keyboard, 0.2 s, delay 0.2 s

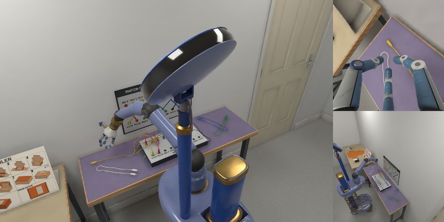R -484 1001 1082, -55 82 -17, 64 54 55, 27, tips 0 -21 146, 19 10 146, -19 11 147. Base. Camera 1157, -3 57 82, 100 6 0

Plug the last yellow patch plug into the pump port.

> a16 f38 s1 k6 e5 j3
